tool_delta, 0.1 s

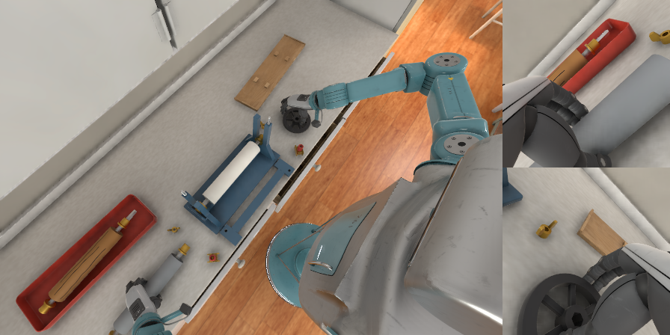R 168 779 507, 0 100 0, -78 0 62, 63, tips 15 8 125, 21 87 125, 4 86 125. L -290 775 -94, -11 99 9, 78 14 -61, 40, tips 15 -18 124, 20 -74 125, 4 -74 125. Base. Camera 801, 1 93 35, 100 -1 0

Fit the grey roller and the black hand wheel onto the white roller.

R500500498500500500485t502534494i499477498m501486498 L500499497500500500486t503467491i500520495m501511497 B500500500
